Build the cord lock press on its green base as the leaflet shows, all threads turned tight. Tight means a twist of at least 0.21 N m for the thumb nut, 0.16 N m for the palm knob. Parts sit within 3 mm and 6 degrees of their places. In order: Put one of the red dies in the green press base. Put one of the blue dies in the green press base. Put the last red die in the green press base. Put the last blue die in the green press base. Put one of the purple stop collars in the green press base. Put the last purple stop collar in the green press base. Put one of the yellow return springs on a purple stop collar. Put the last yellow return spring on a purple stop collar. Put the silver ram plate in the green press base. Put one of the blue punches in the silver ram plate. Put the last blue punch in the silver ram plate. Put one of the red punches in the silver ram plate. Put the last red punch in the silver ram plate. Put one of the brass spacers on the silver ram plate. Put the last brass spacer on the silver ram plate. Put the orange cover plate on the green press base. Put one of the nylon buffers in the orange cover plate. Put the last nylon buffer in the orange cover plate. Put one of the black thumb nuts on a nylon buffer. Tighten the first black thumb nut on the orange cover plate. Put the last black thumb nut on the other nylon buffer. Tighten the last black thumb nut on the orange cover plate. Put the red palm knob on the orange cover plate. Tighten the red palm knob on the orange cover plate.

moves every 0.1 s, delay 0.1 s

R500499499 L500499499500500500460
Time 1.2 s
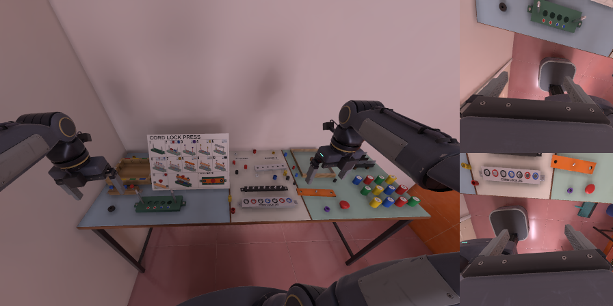C540 R580605343500600500598500518110e575539265 L403606330500600500598500518110e418540253

L507501501500500500460
L517502504499501500460
L530509508498502500500
L541517512498502499500
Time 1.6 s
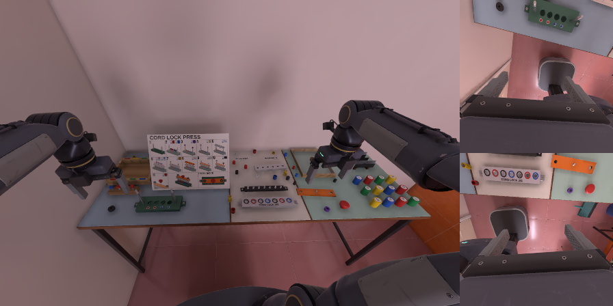C540 R580605343500600500598500518110e575539265 L408607331500600499599500517105e418540254

L547524514497502499460
L549527514497502499460
L549529513497502500467
L548529513498502500500
